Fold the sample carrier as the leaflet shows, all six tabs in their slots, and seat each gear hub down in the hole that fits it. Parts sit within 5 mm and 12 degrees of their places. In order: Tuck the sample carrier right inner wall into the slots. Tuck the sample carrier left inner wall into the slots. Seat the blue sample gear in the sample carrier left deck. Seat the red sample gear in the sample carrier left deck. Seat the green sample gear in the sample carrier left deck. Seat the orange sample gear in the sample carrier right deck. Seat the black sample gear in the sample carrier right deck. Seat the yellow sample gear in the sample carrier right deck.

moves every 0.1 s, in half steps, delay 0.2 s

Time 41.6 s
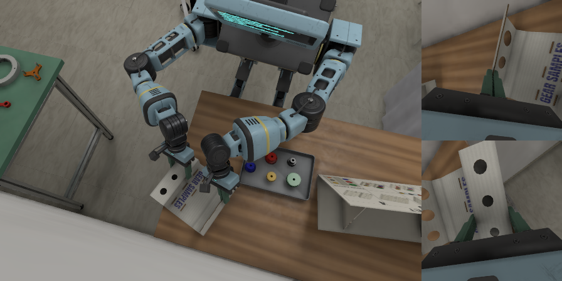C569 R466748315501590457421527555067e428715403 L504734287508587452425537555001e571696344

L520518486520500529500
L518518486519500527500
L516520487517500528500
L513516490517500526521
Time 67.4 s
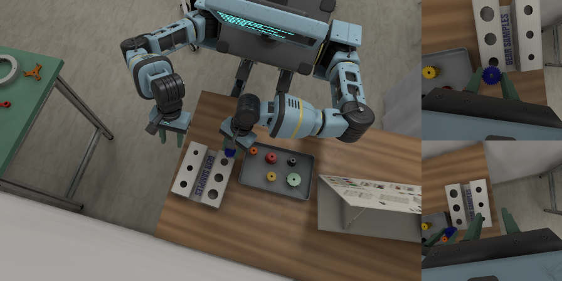C569 R463709328491594467403500525043e431693404 L505735327478594474423500564040e593694337

R501498502 L499512498
L500510500
L500510500
L500512500
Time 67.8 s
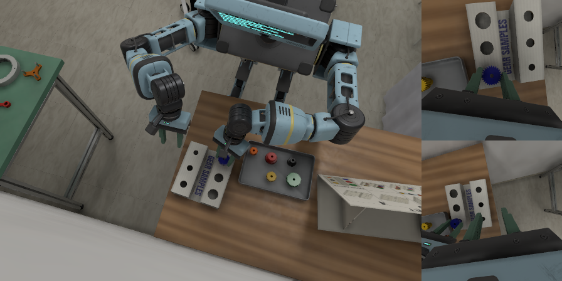C569 R463709328492594467403500525043e431693404 L503739324478594474423500564040e592695336

hold
hold
hold
hold
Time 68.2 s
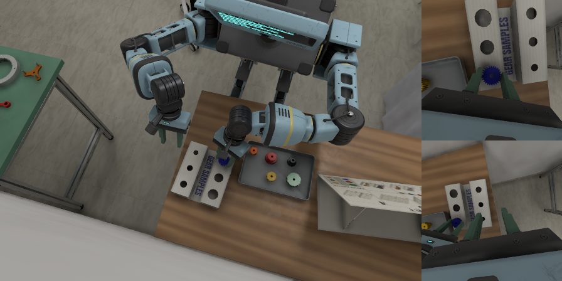C569 R463709328492594467403500525043e431693404 L503740324478594474423500564040e592696336

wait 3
L500510500
L501520502499500498514
L501516502
hold
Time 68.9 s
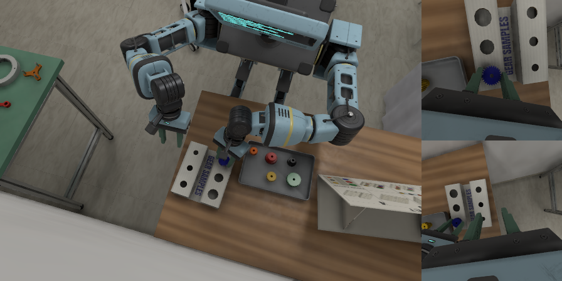C569 R463709328492594467403500525043e431693404 L503742324478594473423500564048e592697336

hold
L500496500
L499470498e500478504
L506444500
L541446505500498500500
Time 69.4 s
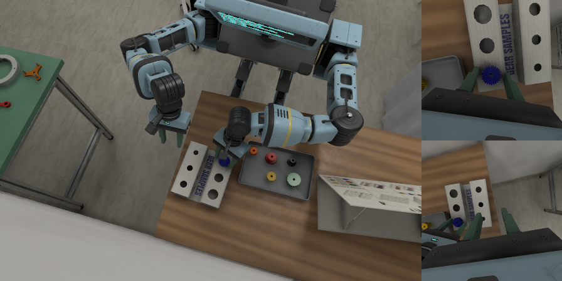C569 R463709328492594467403500525043e431693404 L503742324479594473423501564054e591695336

L576466507501494502500
L594482508501490502500
L596492509502490499500
L597498511502492499500
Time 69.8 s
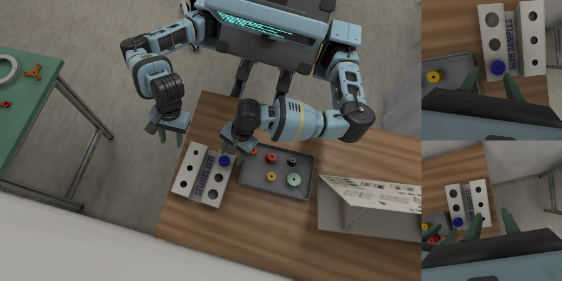C569 R463709328492594467403500525043e431693404 L514732325478594473422500562054e605691336

L594506510500492500500e589504508
L587514508499492498500e580504511
L575520509501492497497e569510511
L557524508502490499500
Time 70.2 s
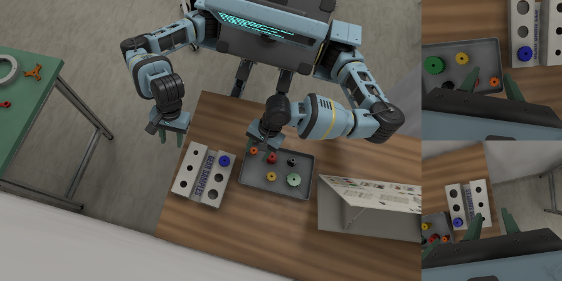C569 R463709328492594467403500525043e431693404 L535732327480594471418500557054e624692337

L538522504502492499500
L520512501
L506504500500498500500
L500500500
